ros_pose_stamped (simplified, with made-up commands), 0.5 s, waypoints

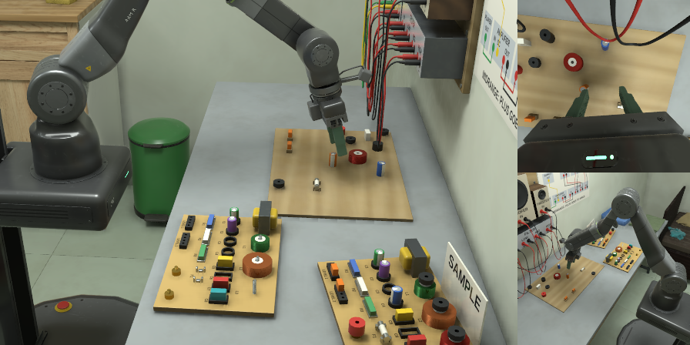R 650 77 88, 25 5 -97, 21 -98 0, 57. Base. Camera 565 -1333 735, -6 89 -46, 100 7 1
pose: {position: {x: 0.6504, y: 0.0766, z: 0.0878}, orientation: {x: -0.986, y: -0.105, z: -0.127, w: 0.014}}
gripper: {position: 0.0565}
base: {forward: 0.0000, left: 0.0000, turn_left: 0.000}

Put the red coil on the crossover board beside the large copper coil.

pose: {position: {x: 0.6998, y: 0.1578, z: 0.0579}, orientation: {x: -0.981, y: -0.116, z: -0.152, w: 0.018}}
base: {forward: -0.0001, left: 0.0000, turn_left: 0.000}
